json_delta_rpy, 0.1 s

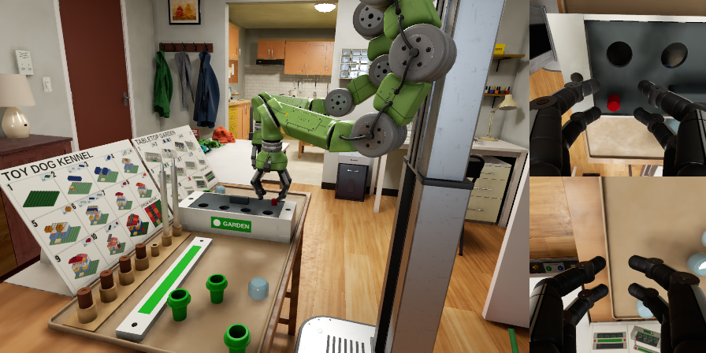R 457 -275 127, 0 0 -100, 0 100 0, 24, tips 18 -20 146, 18 20 147, -18 20 147, -18 -20 146. L 336 39 121, 0 -13 -99, 100 4 0, 41, tips 18 30 147, 18 -28 147, -18 -28 146, -18 28 147. Base. Camera 140 927 453, 23 -93 -29, -97 -25 3

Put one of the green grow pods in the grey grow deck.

{"left": {"position": {"x": 6.2, "y": 20.3, "z": 2.2}, "rotation": {"roll": 0.2, "pitch": 0.0, "yaw": 3.3}, "grip": 0.32}}
